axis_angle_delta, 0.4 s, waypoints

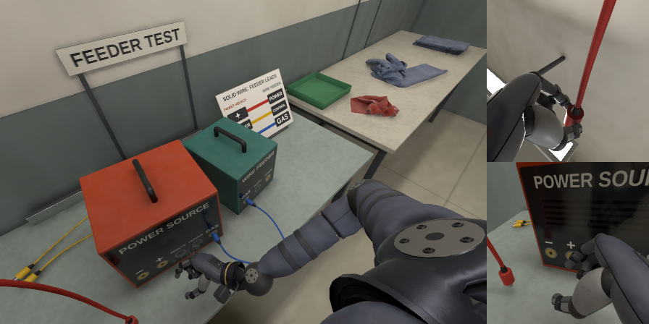R 372 -9 113, 10 71 -69, 97 8 22, 27, tips 15 18 124, 15 76 126, 6 43 74, -10 40 66, -21 39 59. L 358 144 1107, 47 48 74, -71 70 0, 10, tips 18 -30 124, 18 -64 125, 7 -45 63, -10 -43 56, -22 -41 51. Base. Head -31 46. Camera 118 -44 793, 60 -36 -72, -52 -85 0

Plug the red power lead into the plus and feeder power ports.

right position: -0.4 2.5 -2.4; rotation: 0.20 0.93 -0.32 13.1; gripper: 2.7; thumb: 0.0 0.0 0.0; index: 0.0 0.0 0.0; middle: 0.0 0.0 -0.1; ring: 0.0 0.0 0.0; little: 0.0 0.0 0.0
left position: 0.2 0.3 -4.3; rotation: -0.81 0.47 0.35 0.3; gripper: 0.0; thumb: 0.3 -2.7 -1.0; index: 0.2 2.7 -1.2; middle: 0.0 0.0 0.0; ring: 0.0 0.0 0.0; little: 0.0 0.0 0.0
base: 0.0 0.0 0.0
